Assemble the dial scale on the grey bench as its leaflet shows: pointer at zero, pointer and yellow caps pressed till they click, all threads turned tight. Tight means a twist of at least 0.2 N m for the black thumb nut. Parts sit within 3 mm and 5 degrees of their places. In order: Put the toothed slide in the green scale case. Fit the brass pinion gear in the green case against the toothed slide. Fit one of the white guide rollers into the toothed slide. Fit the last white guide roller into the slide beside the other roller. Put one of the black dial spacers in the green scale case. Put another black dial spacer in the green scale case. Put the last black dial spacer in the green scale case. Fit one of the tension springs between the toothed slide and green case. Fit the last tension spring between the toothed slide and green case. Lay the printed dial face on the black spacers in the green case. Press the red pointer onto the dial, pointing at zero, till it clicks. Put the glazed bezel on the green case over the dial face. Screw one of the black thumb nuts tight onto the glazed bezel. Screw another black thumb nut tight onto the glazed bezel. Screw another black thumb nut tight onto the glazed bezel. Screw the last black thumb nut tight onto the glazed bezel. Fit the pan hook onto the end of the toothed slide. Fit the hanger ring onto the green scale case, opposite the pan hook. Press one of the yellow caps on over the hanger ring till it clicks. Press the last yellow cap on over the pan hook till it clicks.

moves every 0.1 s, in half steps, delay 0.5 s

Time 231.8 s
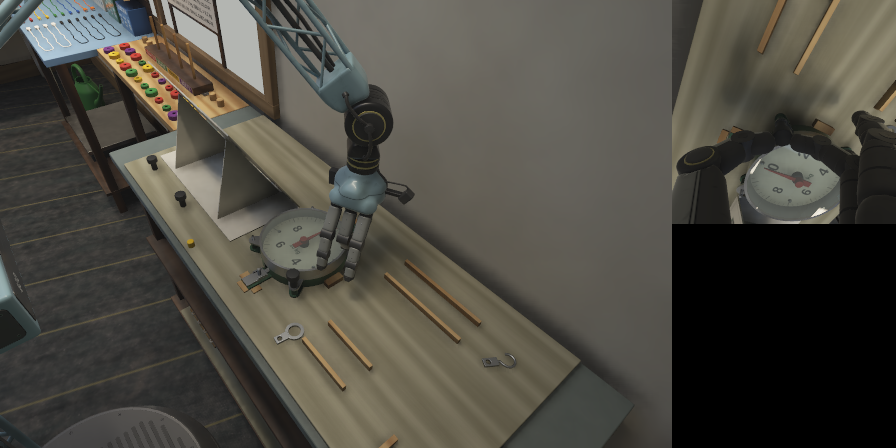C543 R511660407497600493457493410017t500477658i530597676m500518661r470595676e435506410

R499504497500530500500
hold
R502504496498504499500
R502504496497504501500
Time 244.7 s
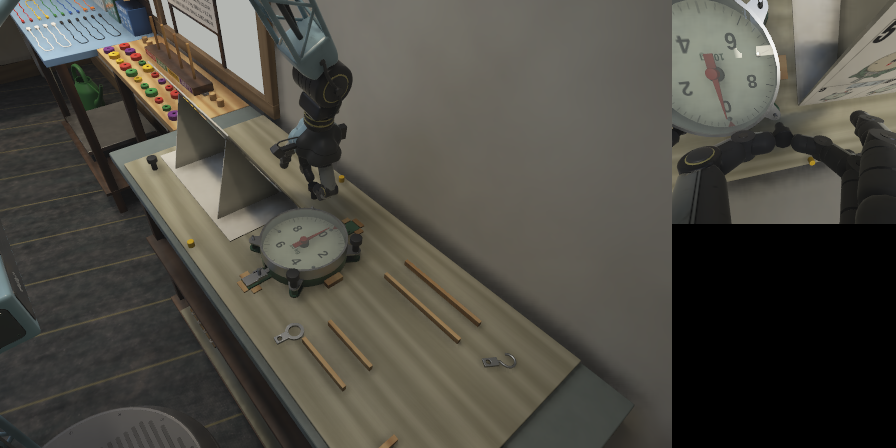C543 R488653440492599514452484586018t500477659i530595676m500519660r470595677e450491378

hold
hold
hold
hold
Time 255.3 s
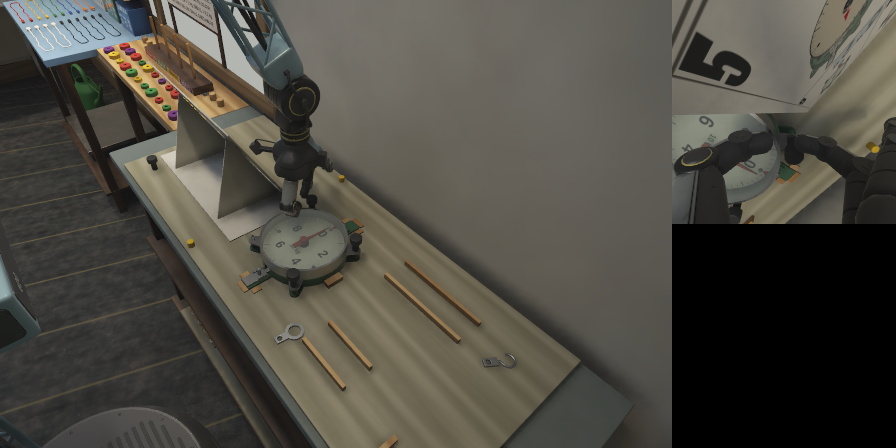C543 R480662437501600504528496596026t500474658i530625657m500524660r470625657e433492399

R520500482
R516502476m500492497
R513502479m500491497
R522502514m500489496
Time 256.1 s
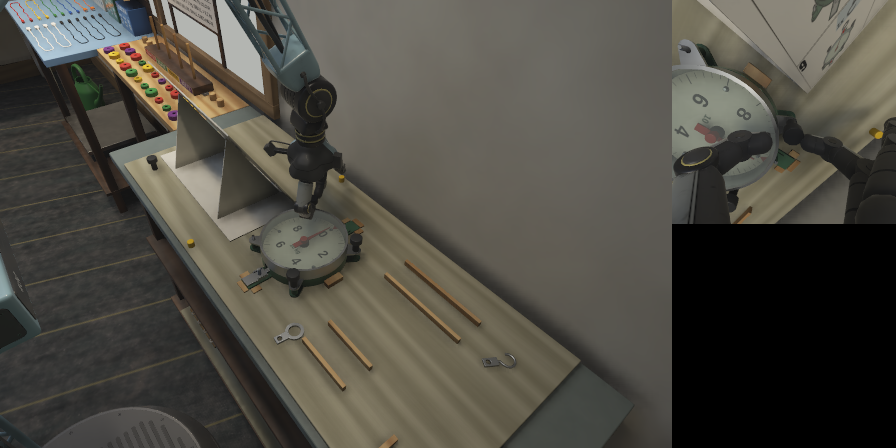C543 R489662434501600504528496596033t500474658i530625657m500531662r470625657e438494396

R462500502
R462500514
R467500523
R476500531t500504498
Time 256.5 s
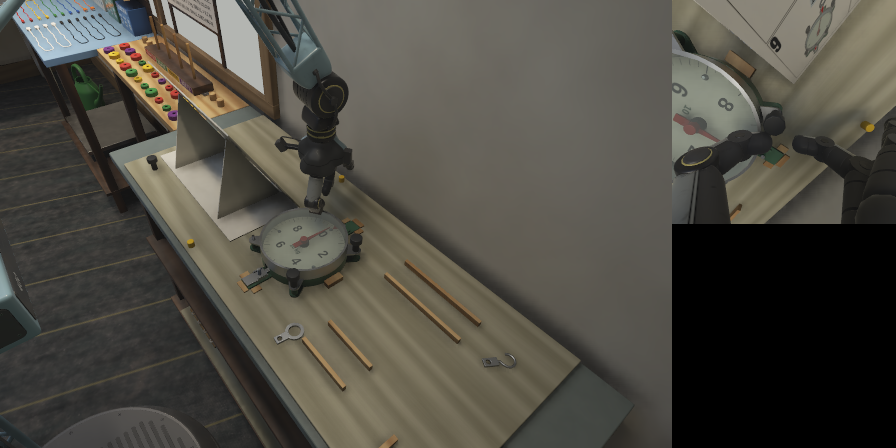C543 R493662441501600503528497596023t500474658i530625657m500520658r470625657e439497399

R487500527t500506498
R484500487t500507497
R479498446
R496496446
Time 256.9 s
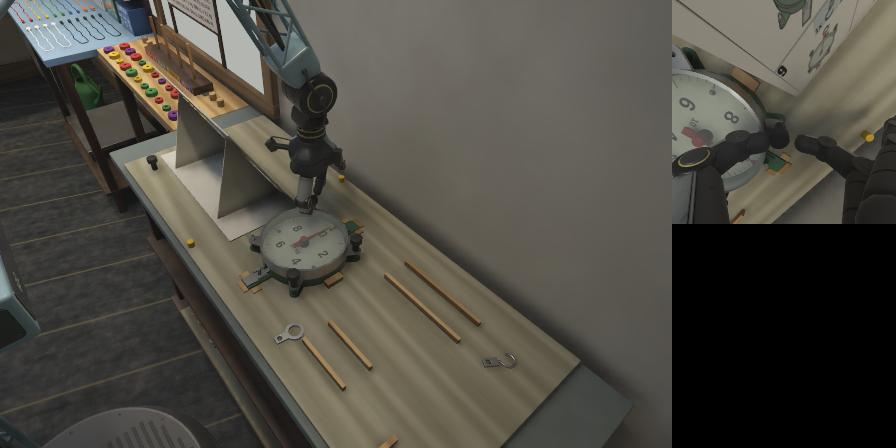C543 R486662441501600504528496596030t500470659i530625657m500523660r470625657e435495400

R519498475t500499500
R528502496t500498501
R533502494
R530502486
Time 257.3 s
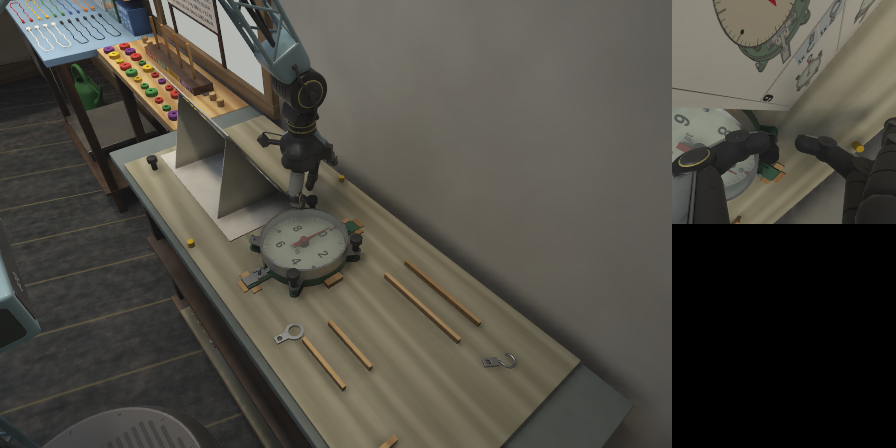C543 R482662441501600503528496596026t500474657i530625657m500524660r470625657e434494400

R525502482m500495499
R516502476m500493498
R513502479m500491497
R522502514m500489496
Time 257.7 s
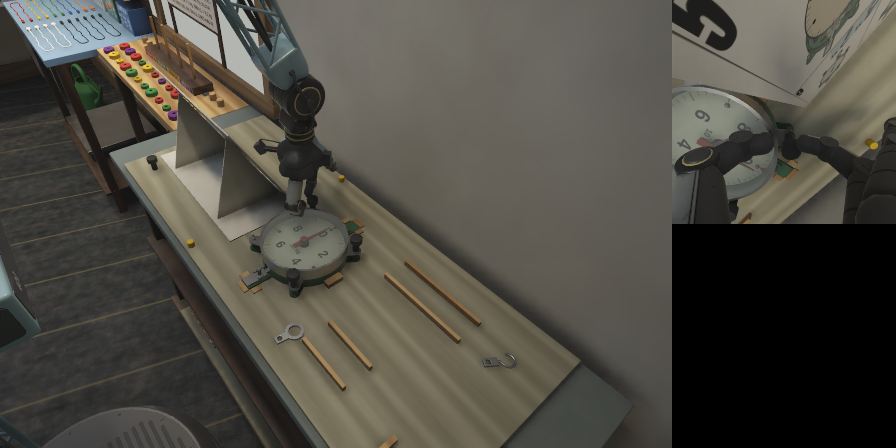C543 R484662437501600504527496596029t500475657i530625657m500527661r470625657e436494398

R532502548m500487496e501530529
R516502546m500494498
R486502518m500501501
R468498498m500504501
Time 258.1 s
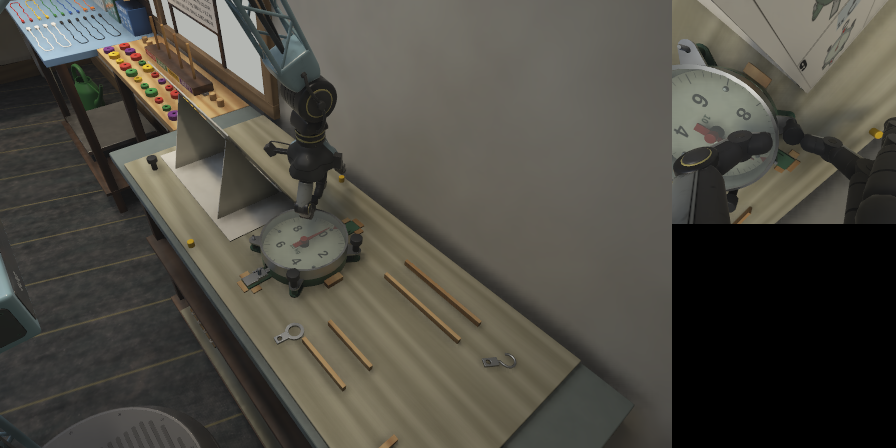C543 R489662434501600504528496596034t500474657i530625657m500532662r470625657e439494396

R461498499
R462500514
R466500525m500501501
R474500532t500504499
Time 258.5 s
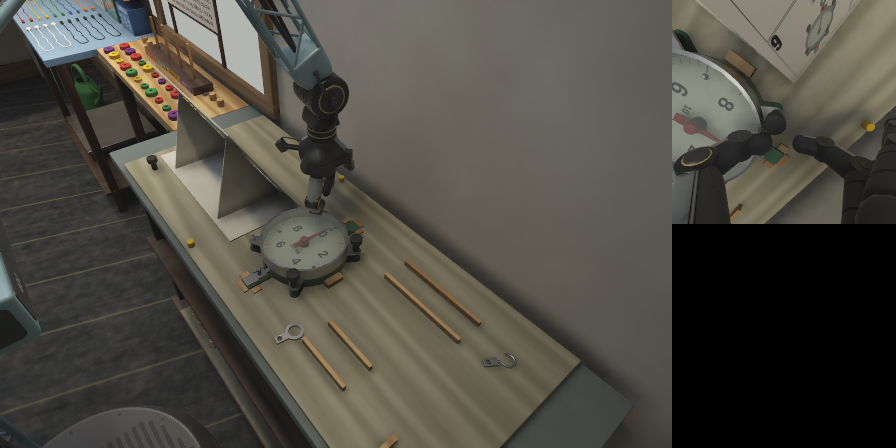C543 R493662441501600503528497596023t500474658i530625657m500520659r470625657e438498400

R484500528t500506498
R483500489t500507498
R482498449t500508497
R507490457504500500500
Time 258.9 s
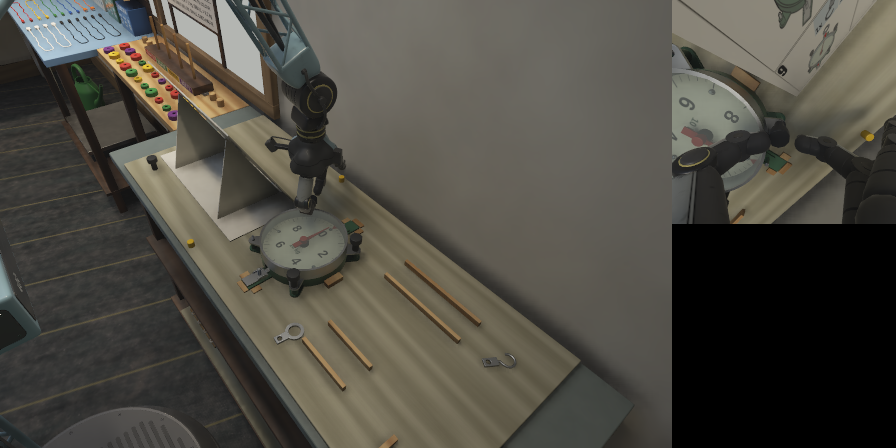C543 R487662440501600504528496596029t500471659i530625657m500523660r470625657e436496400

R536486491510500498500t500501500
R538492507t500498501
hold
hold
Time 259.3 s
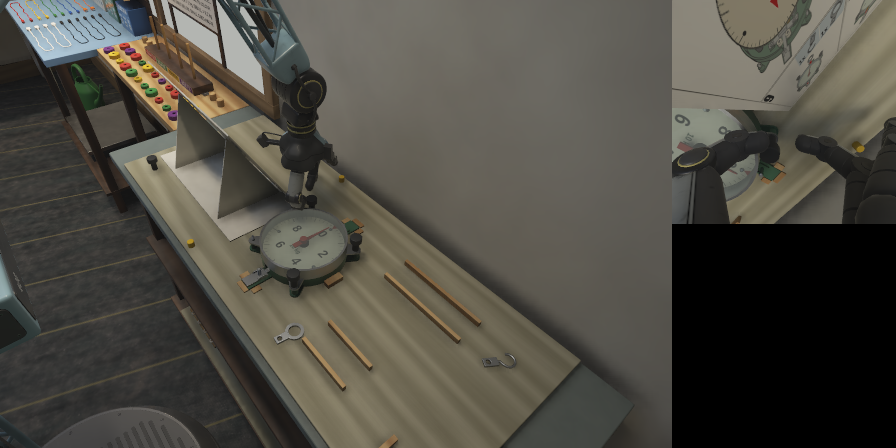C543 R482662442501600503528496596027t500473658i530625657m500524660r470625657e434494400

hold
hold
hold
hold
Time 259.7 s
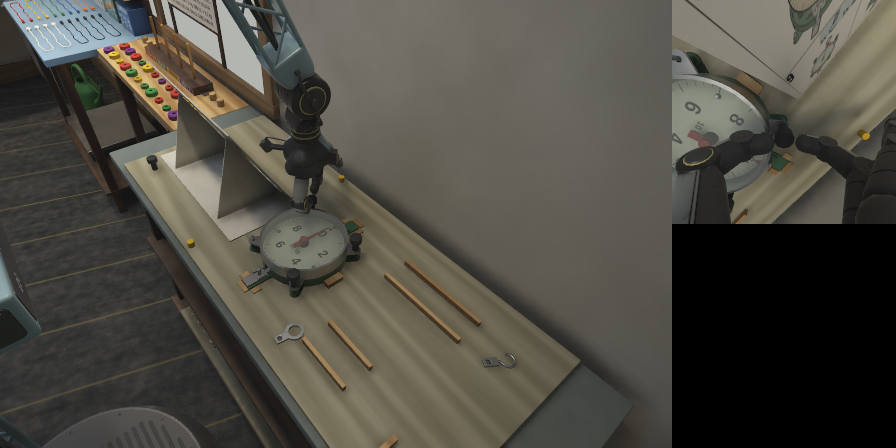C543 R487660439502600508528492596026t500475658i530625657m500524661r470625657e438493395

R500500500500462500500
R500500500500422500500
R501500498500404500500
R501498498500410500500t500502500m500498500
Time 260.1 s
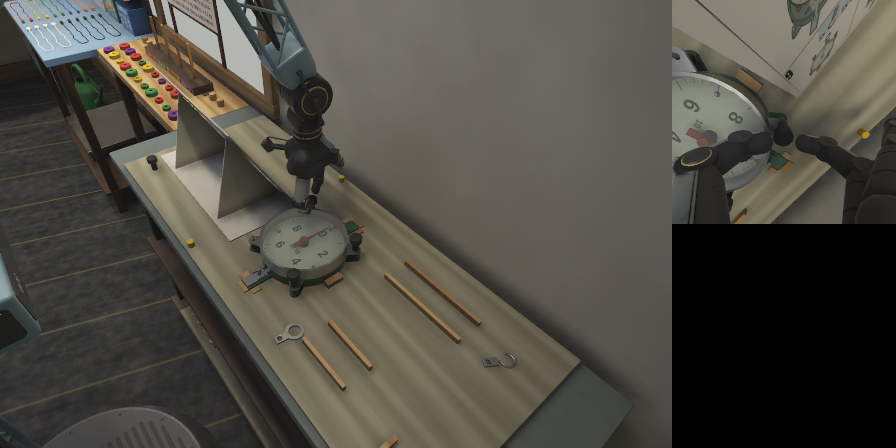C543 R487660439502600508528492596027t500474658i530625657m500524661r470625657e438493395

R500498500500444500500t500505500m500494500
hold
Rt500504500m500494500
Rt500503500m500499499
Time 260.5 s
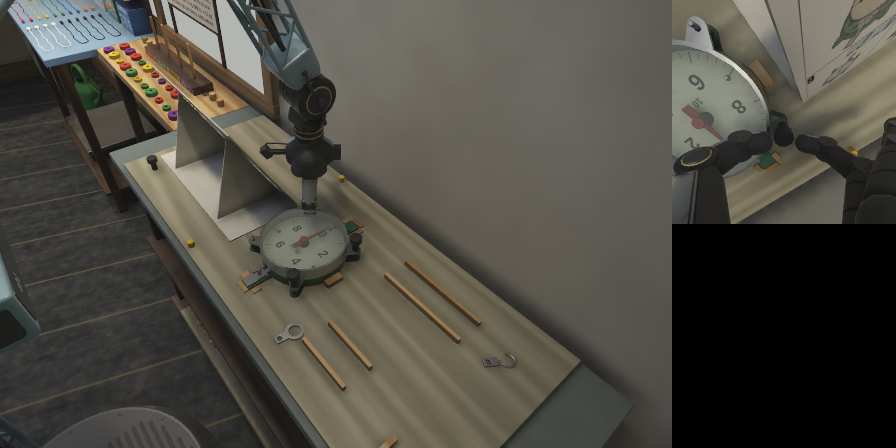C543 R487660439499600508484492598027t500474658i530625657m500524661r470625657e444493389

Rt500503500
R501500498500500500500t500503497i500497503m500490495r500497503
R500500500t500508494i500493506m500480489r500493506
Rt500513491i500493506m500473483r500493506
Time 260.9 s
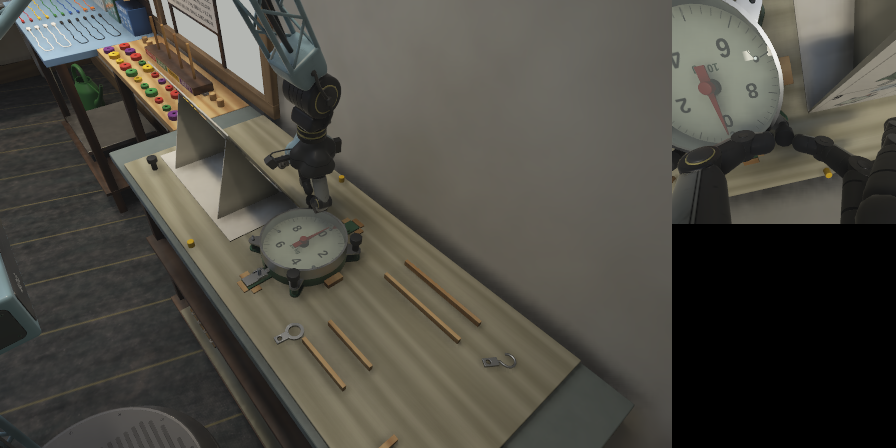C543 R487660439497600507460492591018t500478658i530625657m500519661r470625657e447494386

Ri500492506m500474484r500492506
Rt500515491i500492506m500473484r500492506
R501500498i500492506r500492506
Ri500492505r500492505
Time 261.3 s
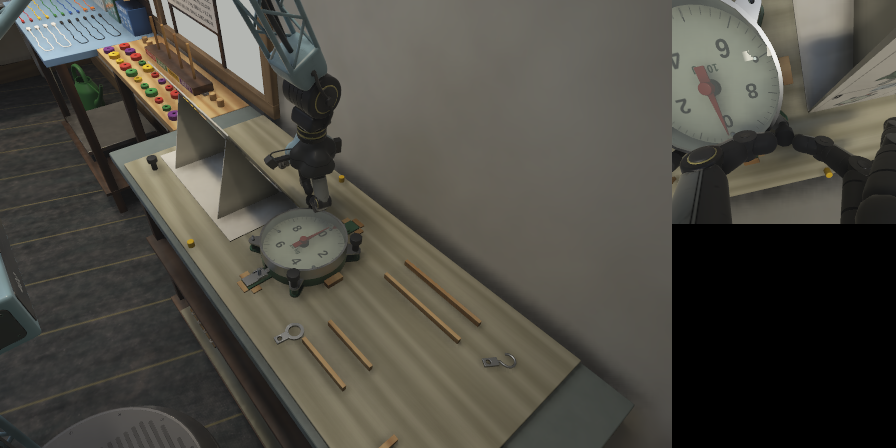C543 R487660439497600507460492591017t500479658i530623659m500519660r470623659e447494386

Ri500492505r500492505
R501502498i500492505r500492505
Ri500492505r500492505
Ri500493504r500492504
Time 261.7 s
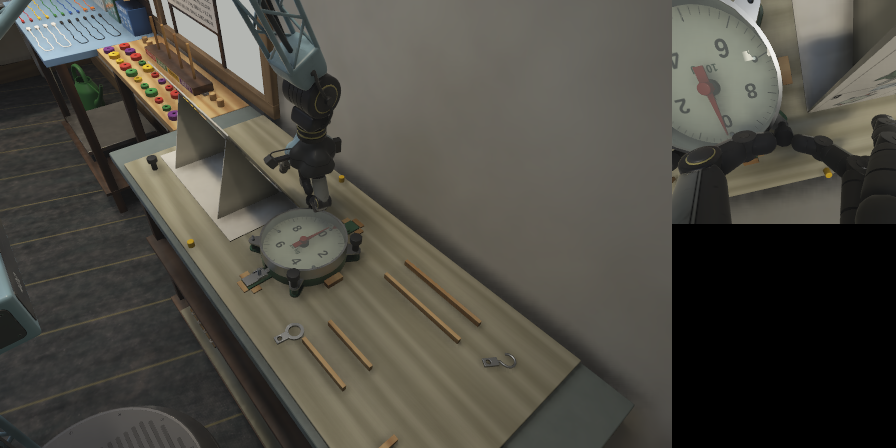C543 R487660439497600507460492591017t500479658i530613666m500519661r470613666e447494386

hold
hold
Ri500498501r500496502
hold
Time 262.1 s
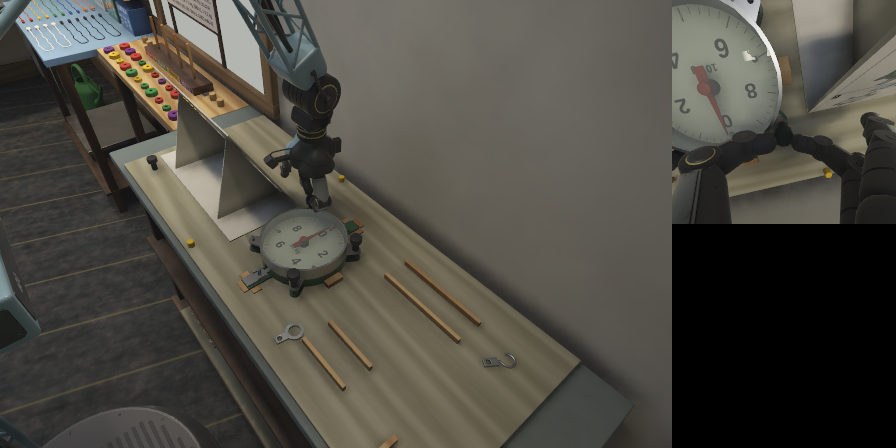C543 R487660439497600507460492591017t500479658i530603672m500519661r470604672e447494386

hold
R501502498500526500500e487498516
R501504498500552500500
R501504498500564500500
R501504498500564500500
R500504500500564500500
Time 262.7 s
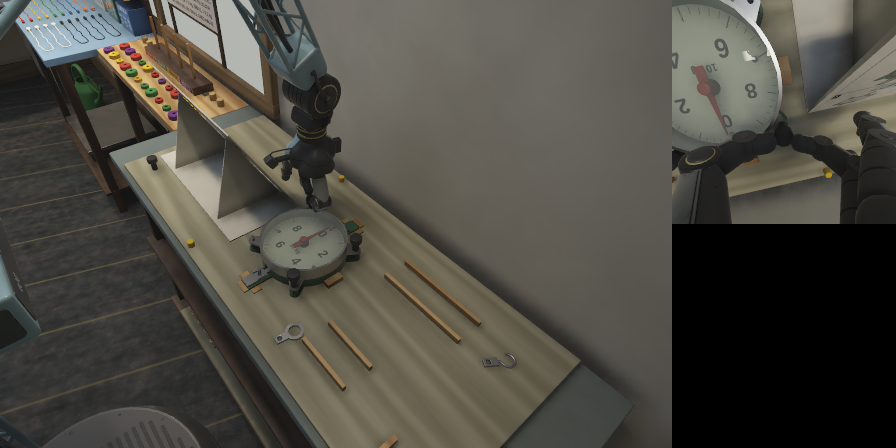C543 R487660439497600507460492591017t500479658i530598675m500519661r470595676e447494386

R500504500500566500500
R500504500500566500500
R500504500500566500500
R500504500500566500500
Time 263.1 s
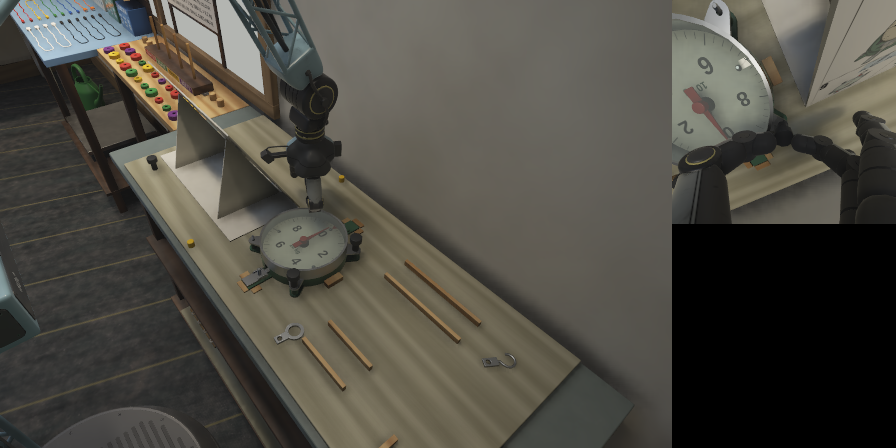C543 R487660439499600508488492599017t500479658i530598675m500519661r470595677e443493390

R500504500500566500500e461508542
R499504502500566500500
R497504503500562500500
R498502504500540500500
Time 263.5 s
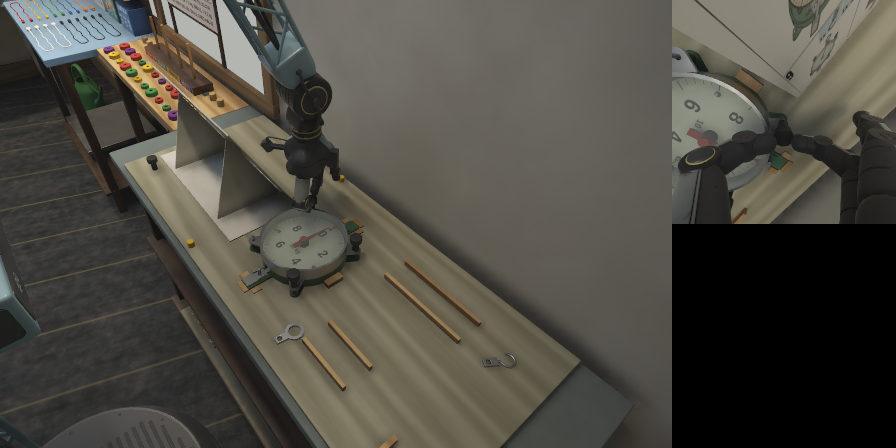C543 R487660439503600507539492592017t500479658i530598675m500519661r470595677e435493398

hold
hold
Rt500512493i500499500m500480488
Rt500504498m500493497
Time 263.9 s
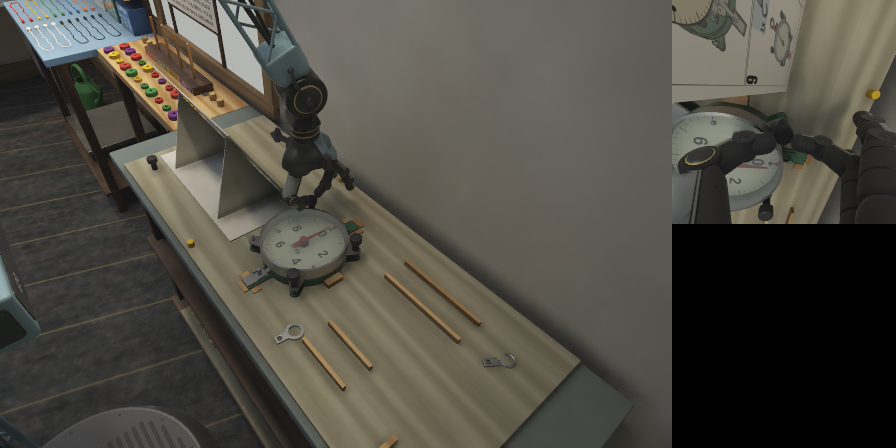C543 R487660438506600505572492569017t500478658i530598675m500519661r470595677e429494403

Rt500499500i500501500m500500501
Ri500501500m500501500
R500504500500502500500t500499500m500502500
Rt500498500
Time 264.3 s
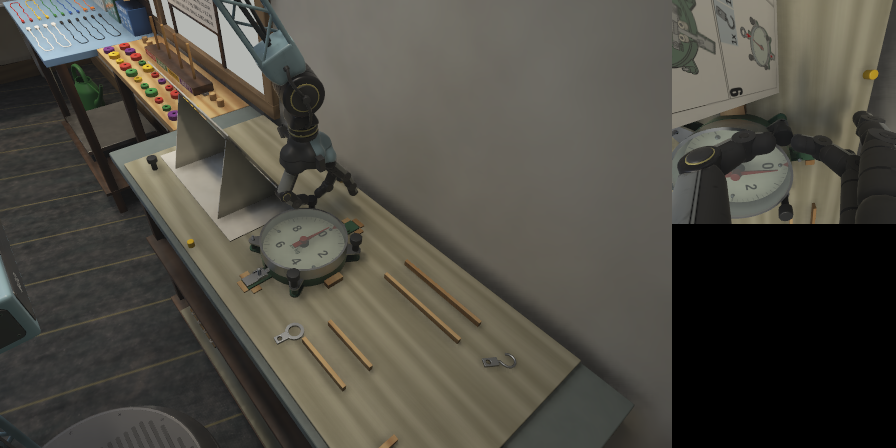C543 R487660439506600504582492556017t500478658i530598675m500519661r470595677e426494406

Rt500496500m500504500
R500500500t500494500i500509495m500506500r500510495
Rt500496500i500514491m500505499r500517491
Rt500499500i500519487m500502499r500521487
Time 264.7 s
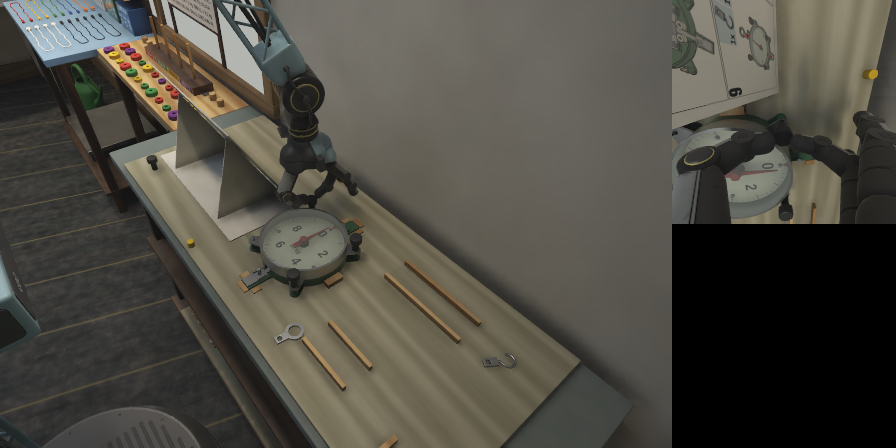C543 R487660439507600504583492556018t500477658i530598675m500519661r470595677e426494407

Ri500517487r500519487
Ri500513490r500513490
Ri500508494r500509493
Ri500504497
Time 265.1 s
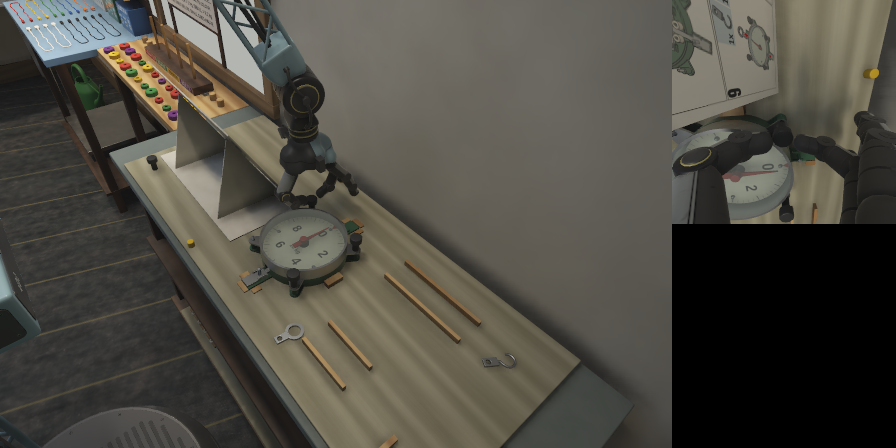C543 R487660439507600504583492555028t500473658i530605672m500524661r470603673e426494407

Rr500503497
R500496500t500498500m500502500
R497480501i500501499
R492458503499498497500m500502500
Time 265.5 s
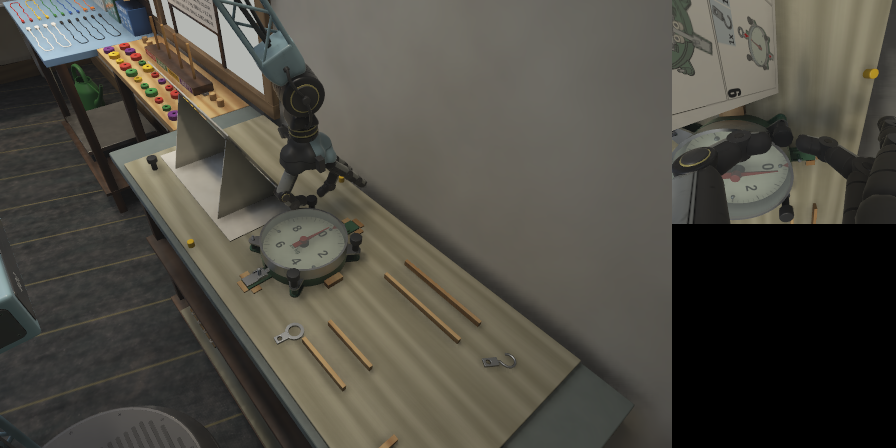C543 R487660439507600504583492555028t500473658i530623658m500525660r470622660e426494407

R482430508497492492500
R471408512496488490500
R463390515495484487500
R459380515493482486500e384434482
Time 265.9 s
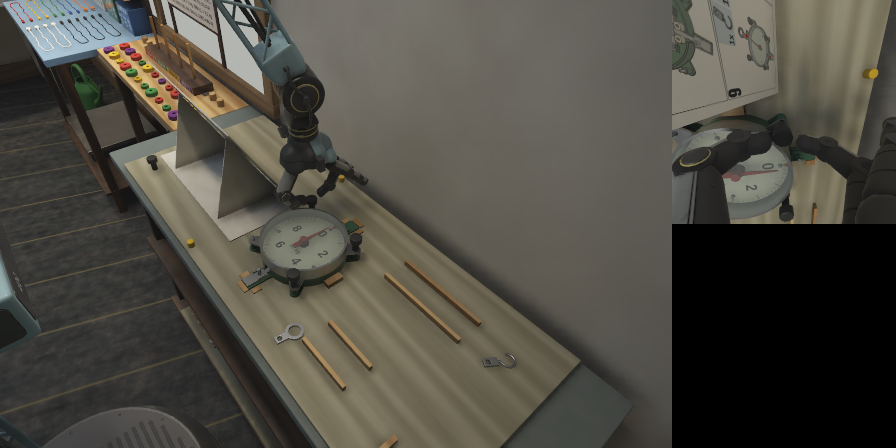C543 R487659439506600504583492555030t500472658i530624658m500526660r470624657e425493406

R452378521493480486500
R444382526494478489500
R428398533495470491500
R411418537497460497500
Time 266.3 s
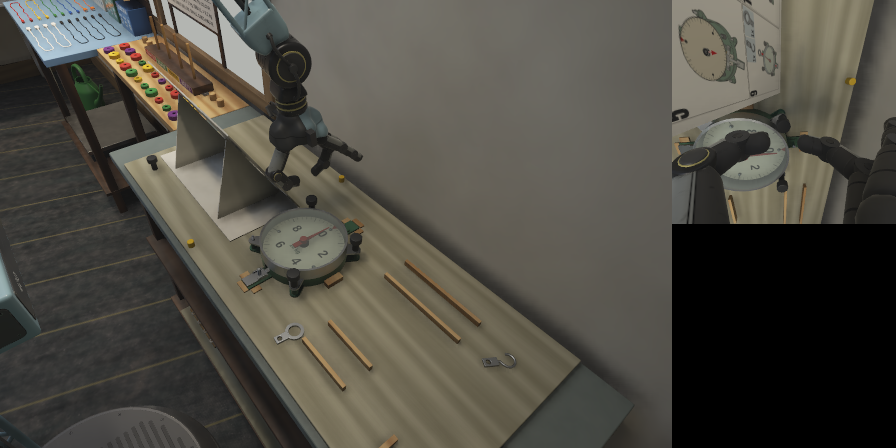C543 R483644441512599503579489560032t500471658i530625657m500527660r470624657e416485404

R397432544498454499500
R392440546497452501500
R387452548497452501500
R383466551499450502500
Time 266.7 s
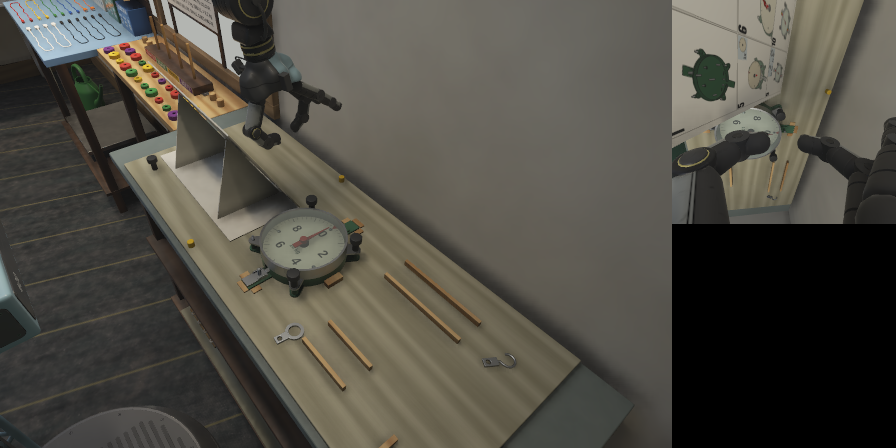C543 R472619445520598503567484572032t500471658i530625657m500527660r470625657e393471398

R381478552499448502500
R381484552499448502500
R381494552500448500500e476494490
R381502552500448500500e478500500
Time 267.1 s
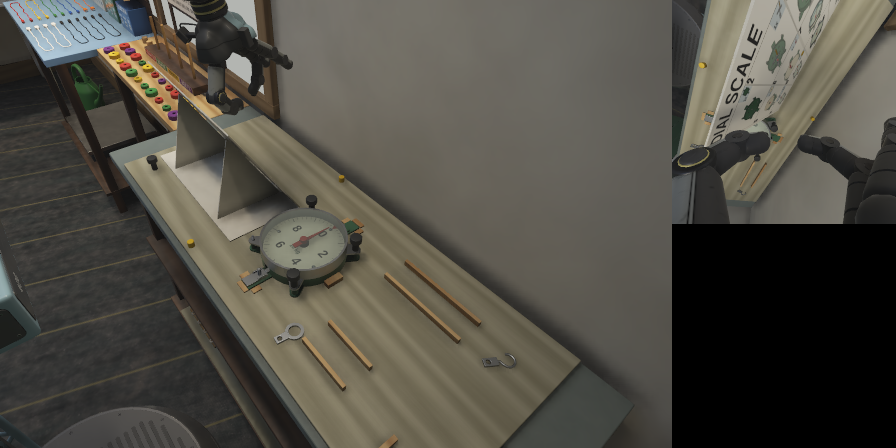C543 R451605454520598509539484590032t500471658i530625657m500527660r470625657e381461385

R378510553499446502500e485504509
R380516554501448503500e490508518
R385524552501450503500e491512527
R391538548501452503500
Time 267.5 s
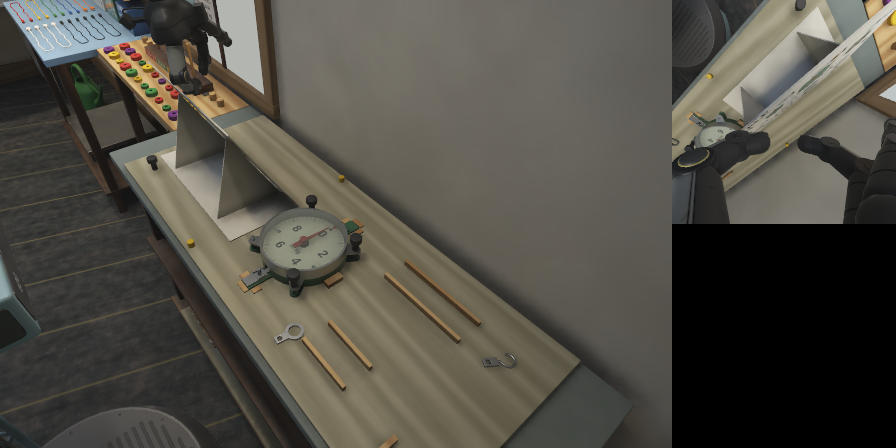C543 R423601467515598515499485599032t500471658i530625657m500527660r470625657e374457378

R417572537501462503500
R446606525502476501500
R465626516502484501500
R471630512501488503500
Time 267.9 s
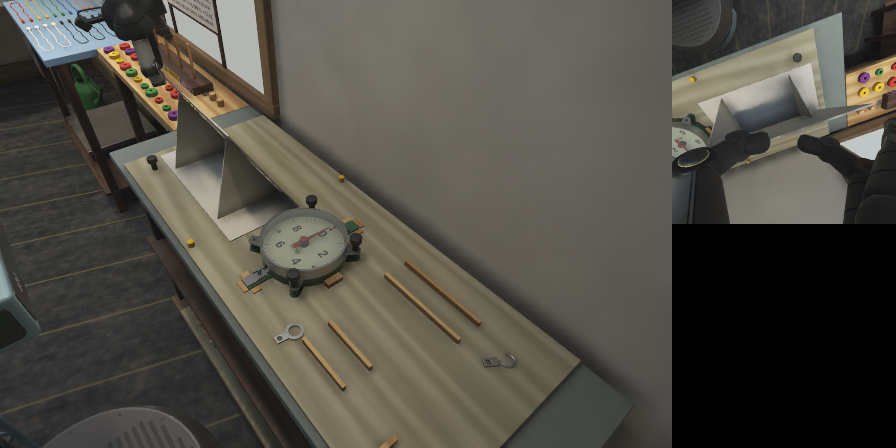C543 R397604478508598519462485591032t500471658i530625657m500527660r470625657e371459381

R478632511501490503500
R480630511502490501500
R481616509502492501500
R485596505502494501500
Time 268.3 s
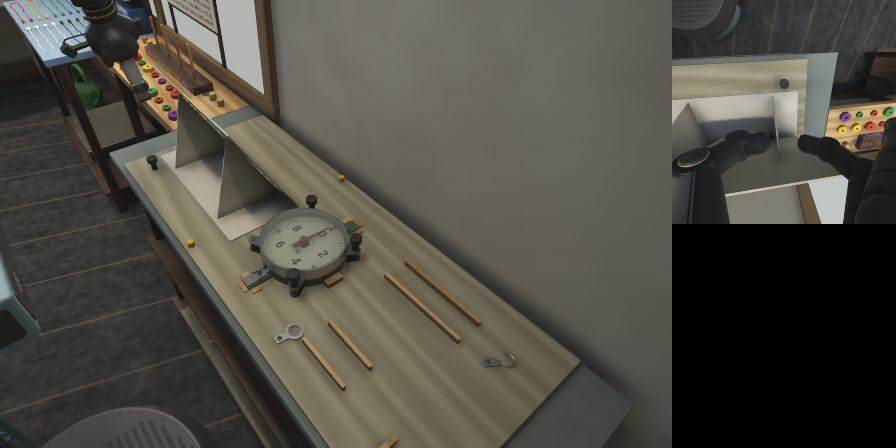C543 R383623484504598520443485581032t500471658i530625657m500527660r470625657e370467396

R493570501502496501500
R495548502
R497532501502498501500
R497524501
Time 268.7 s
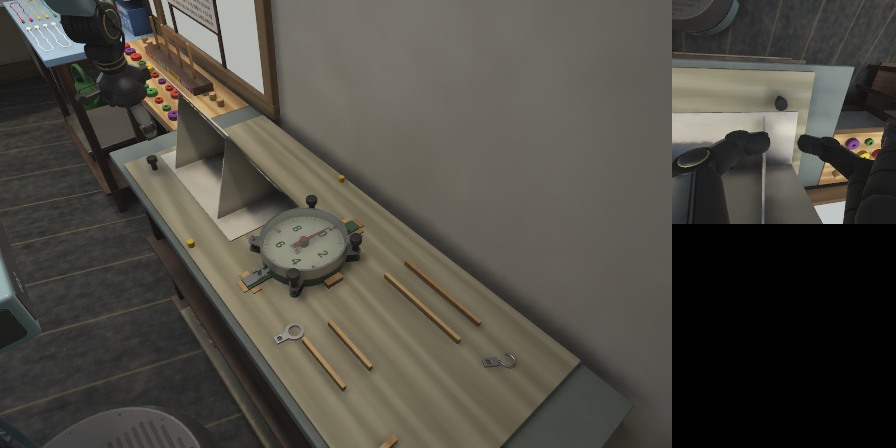C543 R378650486502598520437485576032t500471658i530625657m500527660r470625657e372482414

hold
R500504500
hold
hold
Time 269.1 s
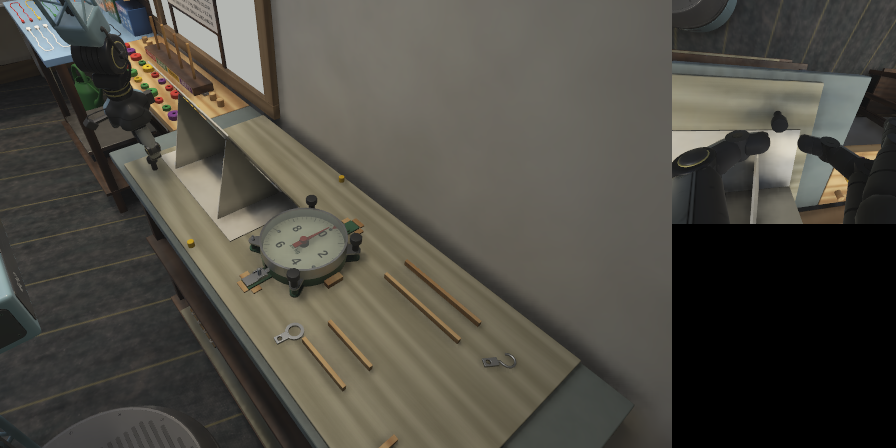C543 R376661487501598521435485575032t500471658i530625657m500527660r470625657e373490421

hold
hold
R503502499500488500500
R503506499500476500500
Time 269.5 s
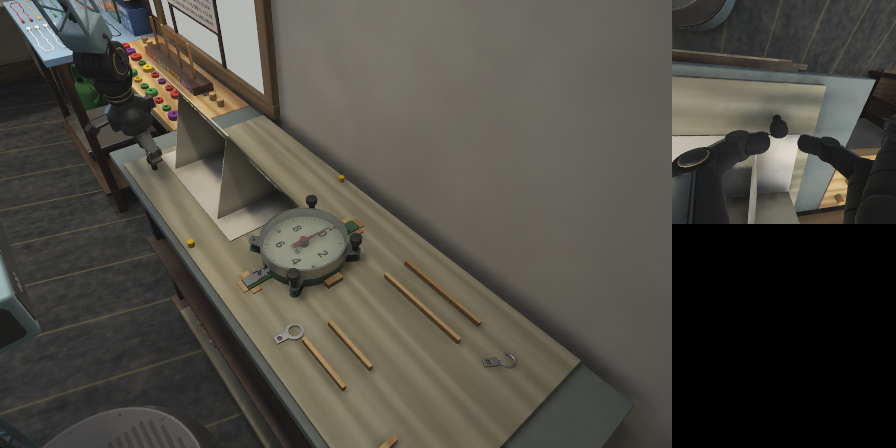C543 R376663487501598521435484574032t500471658i530625657m500527660r470625657e374491422

R505510498500468500500
R503514497500468500500
R501516498500478500500
R501518498
R500512500
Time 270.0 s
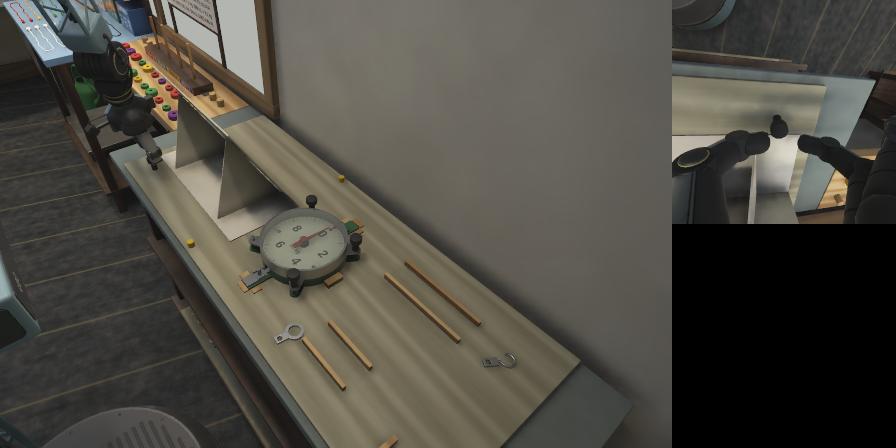C543 R377663487500598521431485571032t500471658i530625657m500527660r470625657e377491422

hold
hold
Rt500503500m500498500
R501500498t500506500m500495500
